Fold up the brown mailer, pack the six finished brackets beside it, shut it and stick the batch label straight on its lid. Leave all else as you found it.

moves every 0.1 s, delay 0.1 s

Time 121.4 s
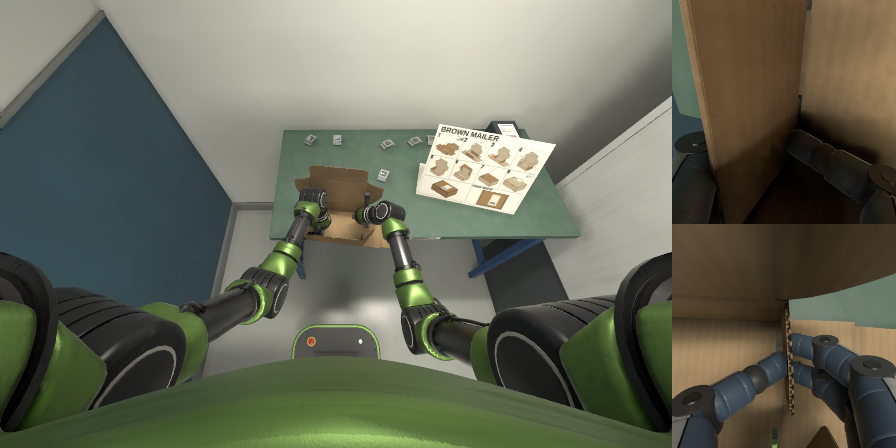C562 R531716376509587548600491498000t500496640i512510646m488508646e553653265 L471723361452588499587547484001t500510638i512492646m488492646e456647285 E500562

L497506501499501488500
L496505501499501482500
L496504501500501480500
L496503500500501479500
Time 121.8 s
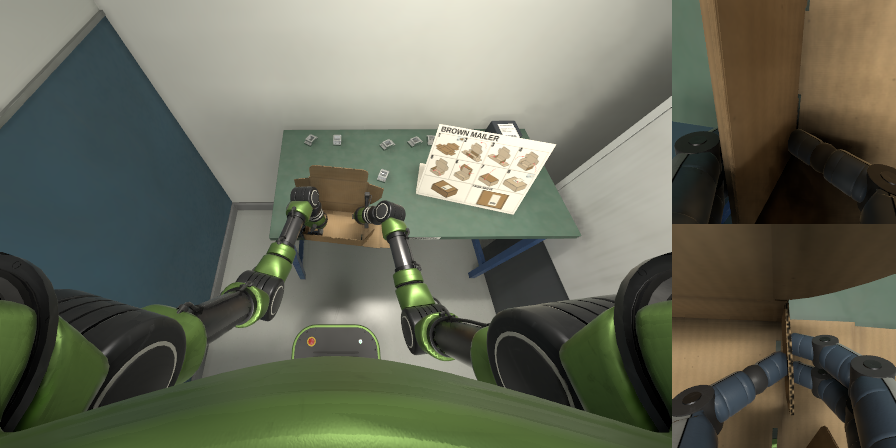C562 R531716375509587548600491498000t500496640i512510646m488508646e553653264 L471723361465594499592534482001t500511639i512492646m488492646e454648283 E500562

L496503500500501478500
L497503501499501478500
L497503501499501478500
L498503501500501478500t500483492m500521489
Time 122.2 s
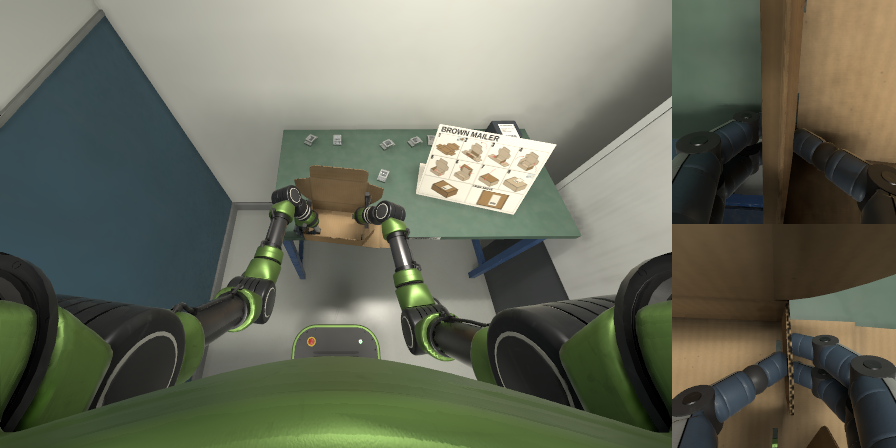C562 R532716375509587548600490498000t500496640i512510646m488508646e553653264 L471723361493600499598507481003t500513641i512493646m488494646e448649281 E500562

L498503500500500478500
L498503500500499477500t500481490i500522489
L498503500500499477500
L499503500500499477500t500479489i500521489m500519491
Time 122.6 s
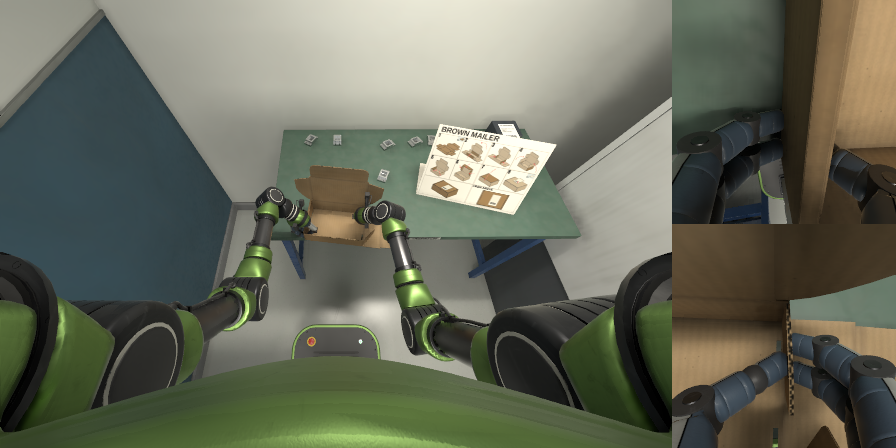C562 R532716375510588547600490498000t500496640i512510646m488508646e554653263 L470723360518598498597482481004t500515642i512493646m488495645e444649282 E500562

L499502500500499479500
L500501500500500485500t500477488i500520490m500517492
L502501500500500491500
Lt500475486i500518491
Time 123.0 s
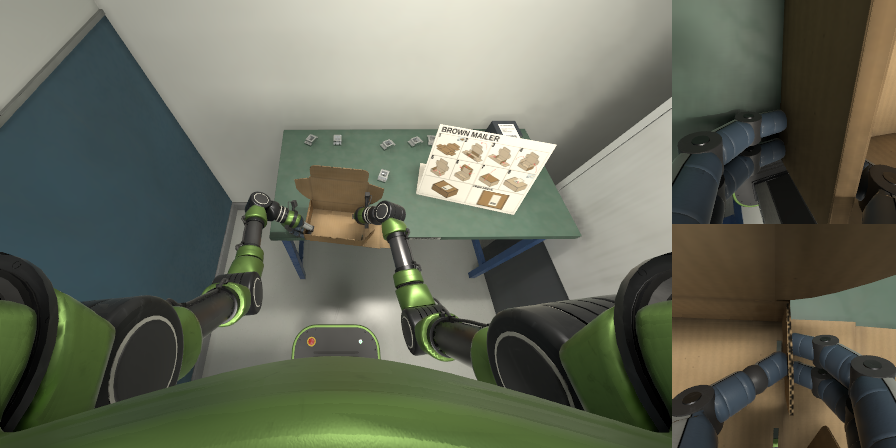C562 R532716375510588547600490498000t500496640i512510646m488508646e554653263 L470723360535594498592465482005t500517643i512494646m488495645e442648284 E500562

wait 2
R501514496t500515492i500481491m500481491 L501501501t500475485m500516493
R501512496t500505498i500493498m500493498 L500501501
R504510496t500499500i500501500m500501500
R506508496t500498500i500502500m500502500
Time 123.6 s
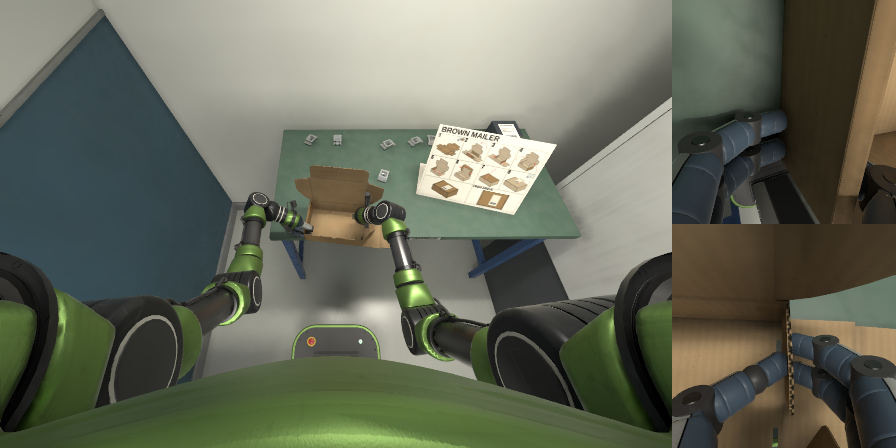C562 R532716375509588547600490498000t500496640i512510647m488509646e554653263 L470723360536593498591464482005t500517643i512494646m488495645e441648284 E500562

R509502497t500497500i500503500m500502500 Lt500474484i500517492m500514494
R510498497t500496500i500504500m500503499
R510497497t500482503i500513500m500515499
R510494497t500486504i500505499m500509499
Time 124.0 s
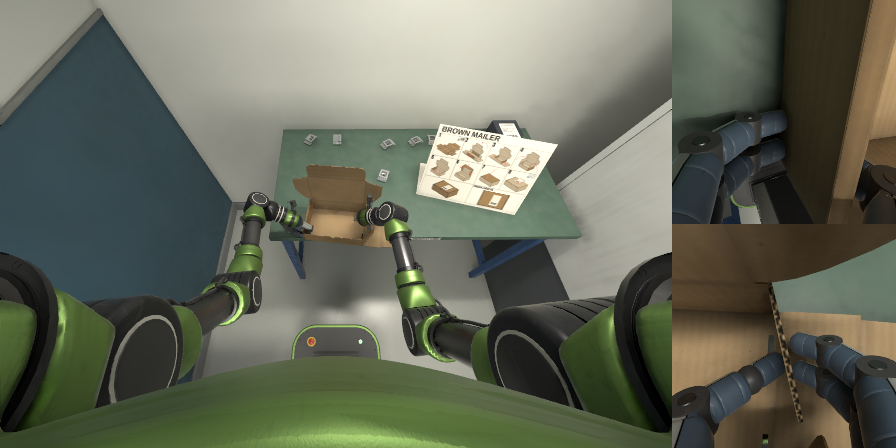C562 R534717372509589545600491499006t500491640i512514647m488513646e554653261 L470723360537593498591463482005t500516642i512494646m488495645e441648283 E500562

R507486498t500482504i500511500m500517500
R504478499t500492502i500505500
R499473499500502500500t500493501i500508500m500515499
R496473499500503501500t500496501i500506500m500511500
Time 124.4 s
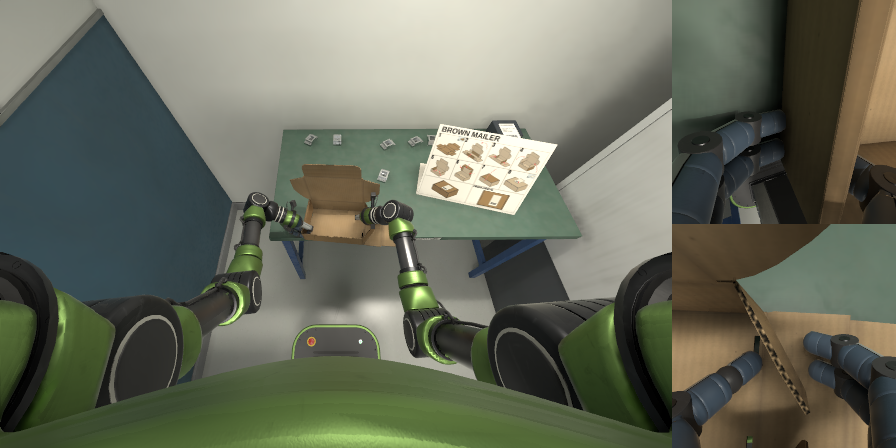C562 R536713372508589545600491499035t500474645i512524647m488527646e554654260 L469723360537593498591463482004t500516642i512494646m488495645e441648283 E500562

R491477498500505502500t500495501i500506500m500510500
R487481497500507503500t500494501i500506500m500508500
R484484496500508503500t500495500i500505500m500503500
R482485496500508504500t500494500i500506500m500498501
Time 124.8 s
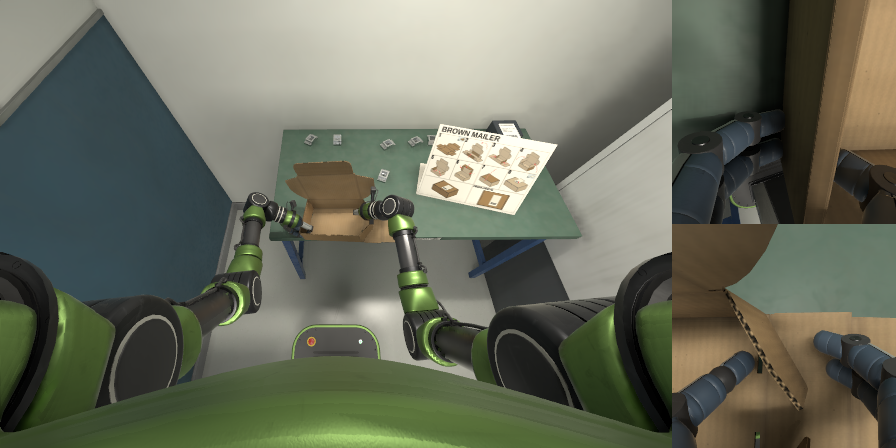C562 R534705372509589545600493493050t500469646i512530647m488539646e554654259 L470723360537593498591463482004t500515641i512494646m488494645e441648283 E500562

R477490497501506504500
R472495499501503504500t500495500i500505500m500499501
R467499501501501505500t500496500i500504500 Lt500476485m500515494
R466500502501500505500t500496500i500504500m500502500
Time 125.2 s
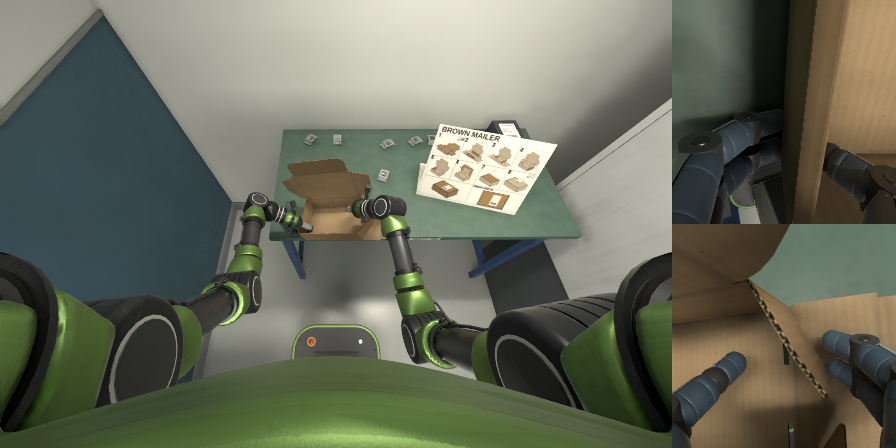C562 R527701371509589545599497486058t500463646i512536647m488539647e553654258 L470723360537593498591463482003t500514641i512493646m488494645e441648283 E500562

R465500502501500505500t500496500i500505500m500504500
R465500502501500505500t500496500m500504500
R465500501500500505500t500495500i500505500m500505500
R465501501500500505500t500496500i500504500m500505500
